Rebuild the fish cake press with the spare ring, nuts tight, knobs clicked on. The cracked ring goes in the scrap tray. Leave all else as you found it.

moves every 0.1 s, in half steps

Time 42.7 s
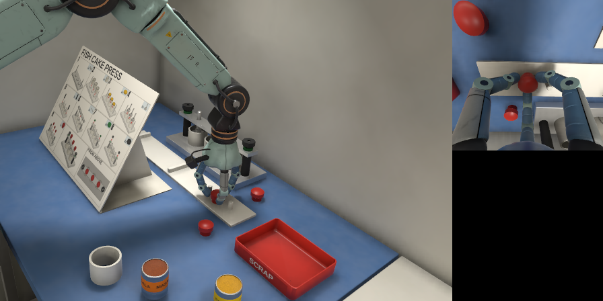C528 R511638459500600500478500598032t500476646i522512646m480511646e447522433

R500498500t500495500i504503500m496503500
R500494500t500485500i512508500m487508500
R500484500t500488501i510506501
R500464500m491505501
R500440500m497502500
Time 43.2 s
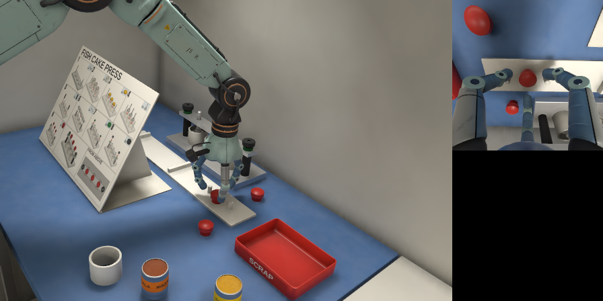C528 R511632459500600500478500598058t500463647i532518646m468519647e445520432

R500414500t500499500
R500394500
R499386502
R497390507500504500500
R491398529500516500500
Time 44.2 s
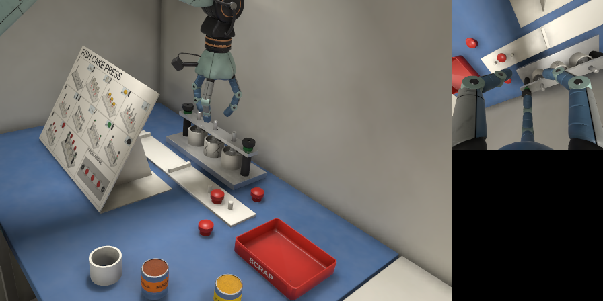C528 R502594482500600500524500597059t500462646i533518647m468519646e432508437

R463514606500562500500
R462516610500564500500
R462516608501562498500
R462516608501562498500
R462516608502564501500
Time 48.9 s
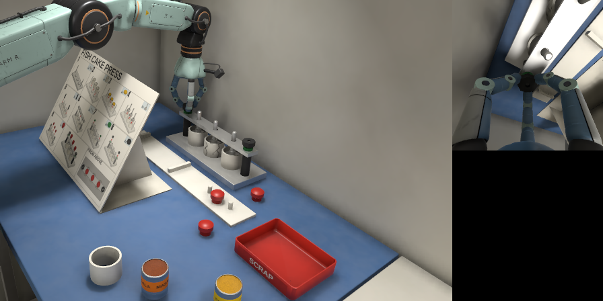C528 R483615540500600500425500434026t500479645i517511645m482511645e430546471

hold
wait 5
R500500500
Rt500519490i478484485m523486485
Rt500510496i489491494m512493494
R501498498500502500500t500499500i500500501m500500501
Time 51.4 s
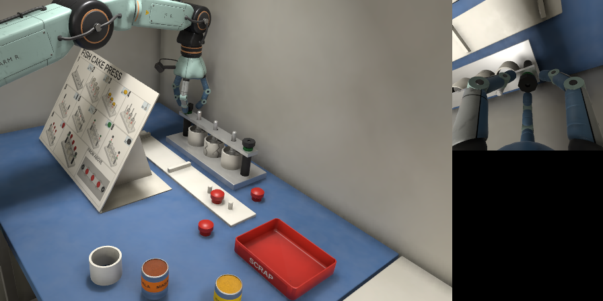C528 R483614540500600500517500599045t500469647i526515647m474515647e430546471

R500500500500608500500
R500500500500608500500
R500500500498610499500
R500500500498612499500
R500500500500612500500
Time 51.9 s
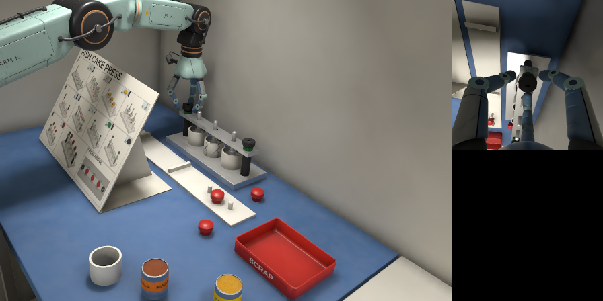C528 R483615540500600500597500525045t500469647i526515647m474515647e430547471

R500500500500608500500
R501500498498610499500
R500500500498580499500
R500500500501534498500
R500500500
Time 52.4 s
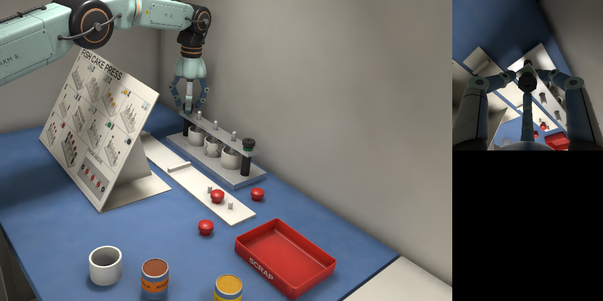C528 R483615540500600500591500458045t500469647i526515647m474515647e430546471

R500498500500500500500
hold
hold
Rt500501500i499499500m502499500
Rt500512500i490494500m510494500
R500500500500496500500t500506499i493496498m507496498
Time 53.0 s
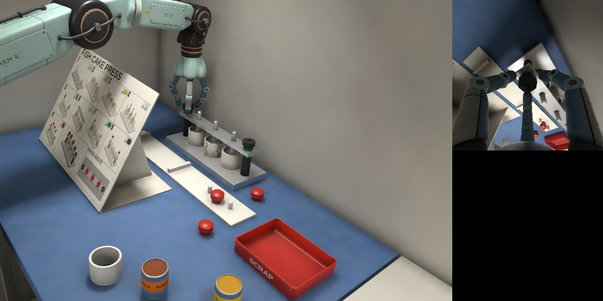C528 R483614540500600500591500458044t500470647i526515647m474515647e430546471

R500500500500488500500t500504500i496498500m504498500
R500500500500476500500i495498500m504498500
R500500500500442500500t500509497i490494496m510495496
R500500500502408501500t500516494i483490491m518490491
R500500500502394501500t500514495i485490492m516492492
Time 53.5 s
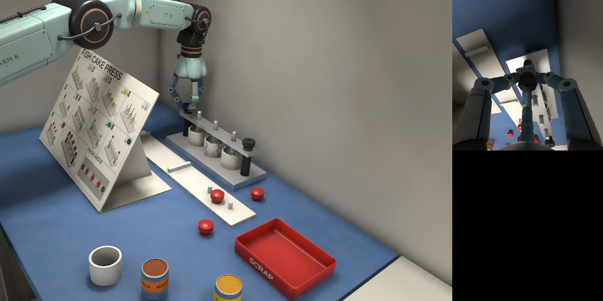C528 R483614540500600500600500500027t500478646i518512646m481509646e430546471

R500500500500388500500t500514494i483489490m518491490
R500498500500390500500t500515493i481487489m520491489
R500498500500388500500t500517492i479486487m523489487
R500498500502390501500t500519491i477484485m525488485
R500498500501390503500m525489485
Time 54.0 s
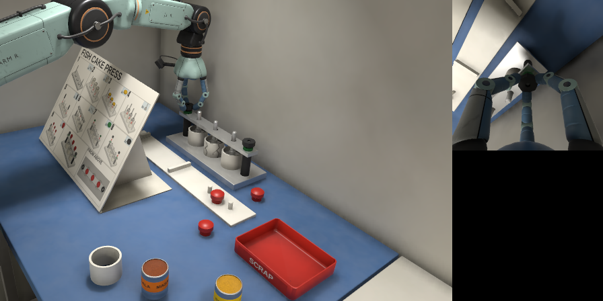C528 R483614540500600500550500587026t500479646i518512646m482509646e430545471

R500498500499388502500
R498498499500390500500
R498498499502388501500
R498498499502390501500
R498498499500392500500
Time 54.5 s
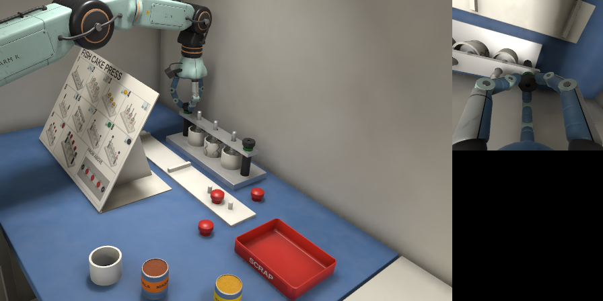C528 R483614540500600500448500585026t500479646i518512646m482509646e430546471

R498498499500392500500
R498498499500392500500
R499498497502388501500m526490486
R499498497502388501500
R499498497500390500500
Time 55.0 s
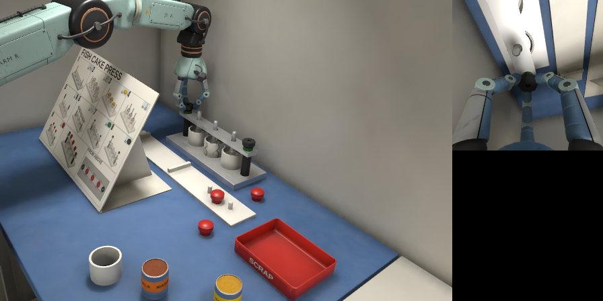C528 R483614540500600500400500499026t500479646i518512646m482509646e430545471

R499498497500388500500
R501498498500400500500
R501498498500438500500
R501498498500476500500
Rm526491485
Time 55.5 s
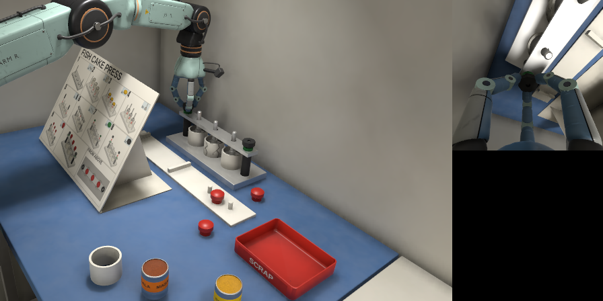C528 R483614540500600500425500434026t500479646i518512646m482509646e430546471

hold
Rt500514494i482487490m520492490
R501498498500502500500t500505498i493496497m507497497
R501498498500506500500t500499500i501501500m499500500
R501500498500512500500t500497500i502502500m497501500
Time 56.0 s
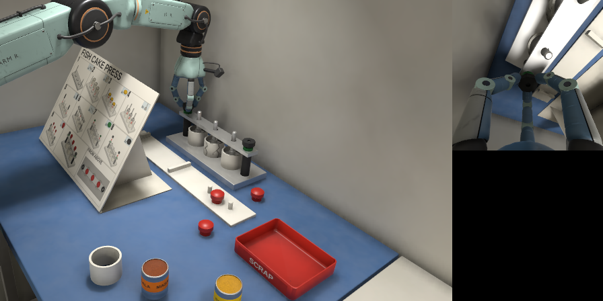C528 R483614540500600500424501435028t500478646i519513647m481510646e430545471

R501500498500524500500t500495500i504502500m496502500
R501500498500558500500t500491500i508504500m492505500
R500500500500592500500t500492500i507502500
R500500500498608499500t500496500m496503500
R500500500497610501500
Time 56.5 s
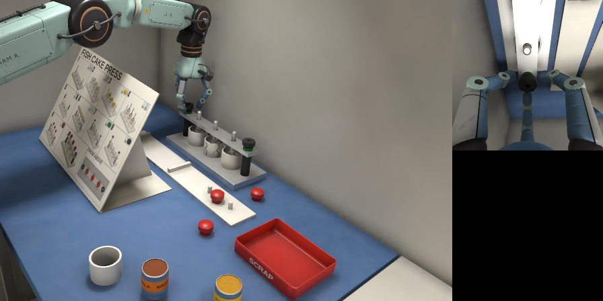C528 R483614540501600500400501493046t500468646i526516647m473515647e430545471

R499500502500610500500
R500500500500610500500
R498500499498610499500
R500502500498610499500
R500500500500608500500
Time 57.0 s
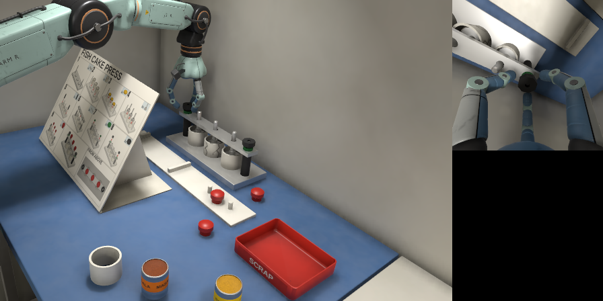C528 R483614540500600500444500583046t500469646i527516647m473515646e430546471

R500500500500608500500
R500500500500610500500
R500500500498610499500
R500498500498608499500
R500500500500608500500
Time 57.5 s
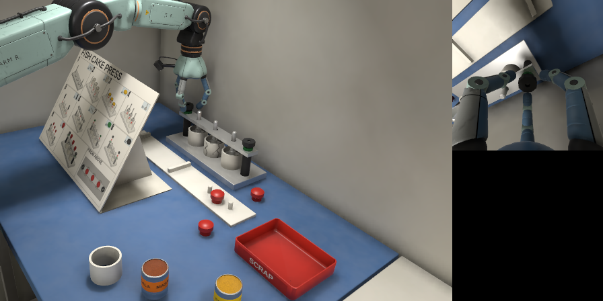C528 R483614540500600500544500590046t500469646i527516647m473515646e430546471

R500500500500612500500
R500500500500610500500
R500500500498608499500
R500500500498608499500
R500502500501608498500
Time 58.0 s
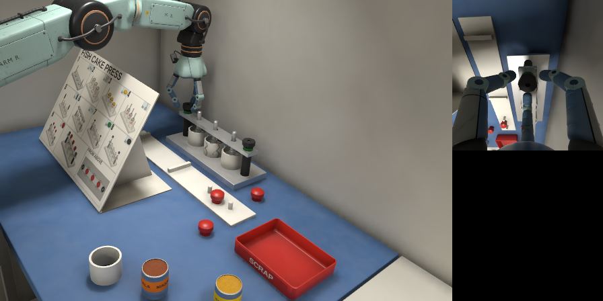C528 R483614540500600500599500516046t500469646i527516647m473515646e430547471

R500500500501600498500
R500498500500564500500
hold
R500500500500504500500
hold
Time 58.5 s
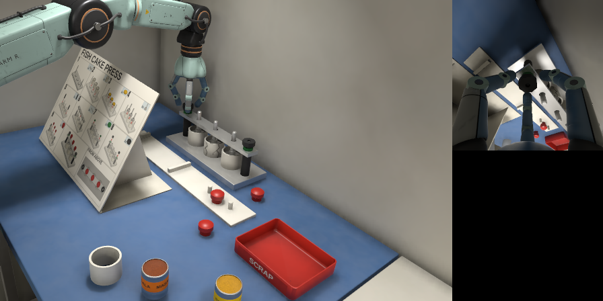C528 R483614540500600500591500458046t500469646i527516647m473515646e430546471

hold
R500500500500498500500t500505500i495497500m505497500
R500500500500496500500t500511500i490494500m510494500
R500500500500488500500t500511500i490494500m510495500
R500500500500476500500t500503499i496498498m504498498
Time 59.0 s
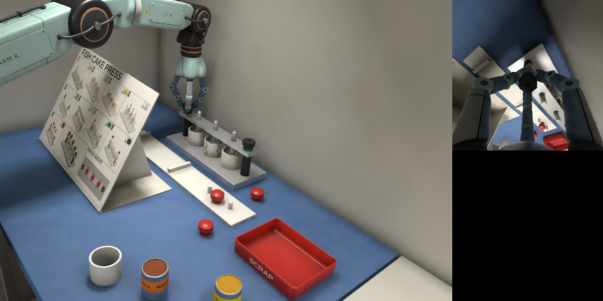C528 R483614540500600500592500462030t500477647i521512647m480511647e430545471

R500500500500442500500t500507496i489494494m511494494
R500500500500408500500t500512494i483490490m517491490
R500500500500394500500t500514494i482489491m518491491
R500498500502388501500t500515493i481488489m520490489
R500498500501388503500t500517492i479487488m523489487
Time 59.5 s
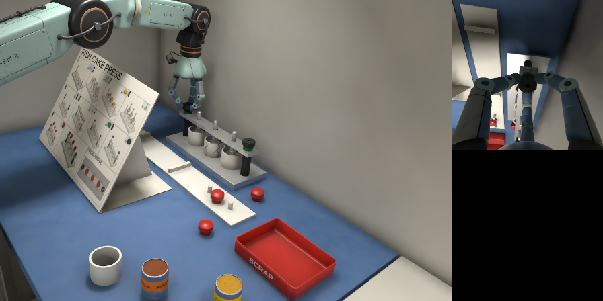C528 R483614540500600500595500531027t500479645i518511645m481510645e430545471

R500498500500388500500m524488487
R500498500500390500500
R500498500502390501500
R500498500502390501500
R500498500500390500500
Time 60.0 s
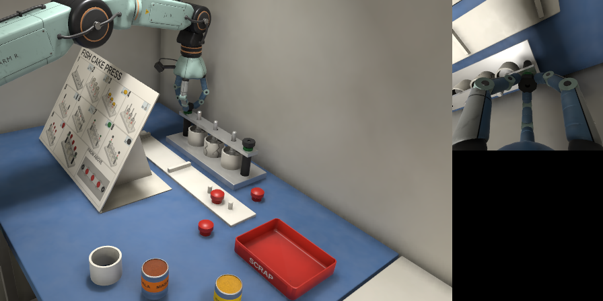C528 R483614540500600500510500600026t500479645i518510645m481510645e430545471

R500498500500388500500
R500498500500390500500
R500498500500392500500
R500498500501388503500
R500498500501392503500
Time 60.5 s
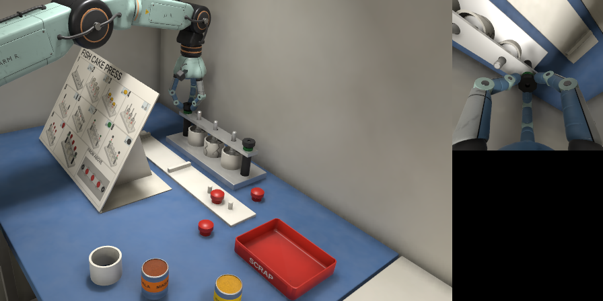C528 R483614540500600500418500557026t500479645i519510645m482510645e430546471

R500498500500390500500
R500498500500390500500
R500498500502388501500
R500498500502390501500
R498498499500398500500
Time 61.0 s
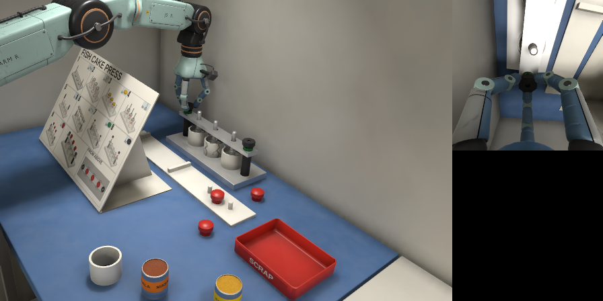C528 R483614540500600500409500457026t500479645i519510646m482510645e430546471

R498498499500436500500
R500498500500480500500
hold
hold
hold
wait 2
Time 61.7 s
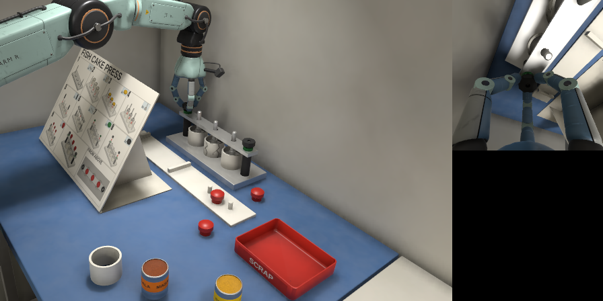C528 R483614540500600500425500434026t500479645i519510646m482510646e430546471

R498496499
hold
hold
Rt500513494i483491491m517490491
R500496500500504500500t500505498i494497497m506497497
R500496500500512500500t500499500i501500500m499501500
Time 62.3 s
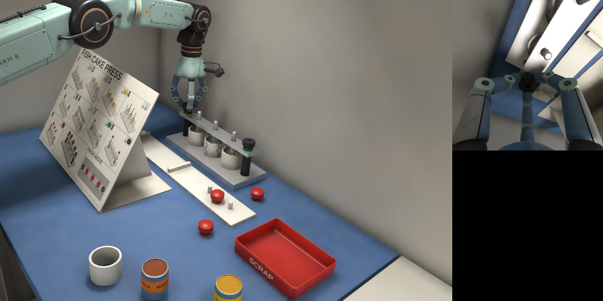C528 R483614540500600500425500434027t500479645i519510646m481510646e430546471

R500498500500524500500t500497500i503501500m497501500
R500498500500556500500t500495500i504502500m496502500
R499498497500590500500t500492500i505505500m493503500
R499500497498606499500t500494501i505505500m494504500
R500502500498612499500t500496501
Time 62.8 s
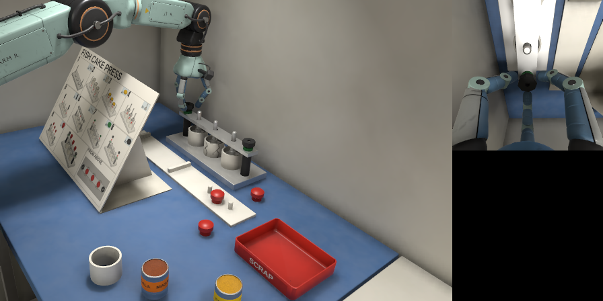C528 R483613540500600500400500492042t500471646i525514646m475514646e430545471

R499502502500610500500i501501501m498501501
R500500500500610500500
R501500498498608499500
R500500500498612499500
R500500500500612500500
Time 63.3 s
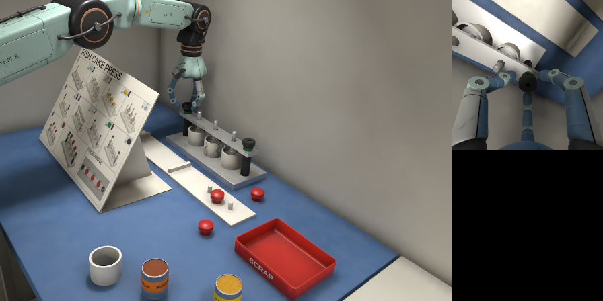C528 R483614540500600500443500582046t500469647i527515647m473515647e430546471

R500500500500610500500
R500500500500608500500
R500500500498608499500
R500500500498610499500
R500500500500612500500
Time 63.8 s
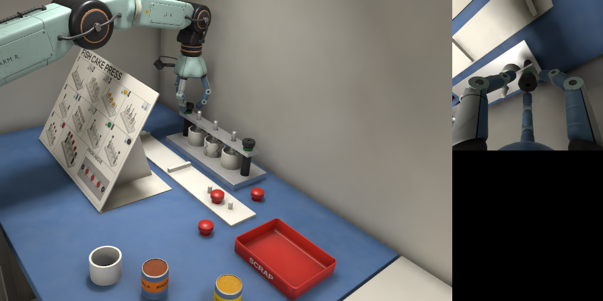C528 R483614540500600500544500590046t500469647i526515647m473515647e430546471

R500500500500608500500
R500500500500610500500
R500500500498608499500
R500498500498608499500
R500500500500612500500
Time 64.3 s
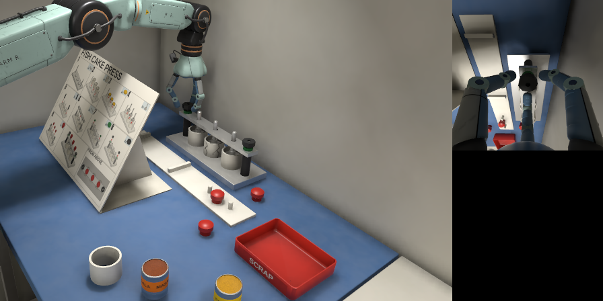C528 R483614540500600500600500508046t500469647i526515647m473515647e430547471

R500500500501604498500
R500500500499562497500
R500500500500520500500
hold
hold
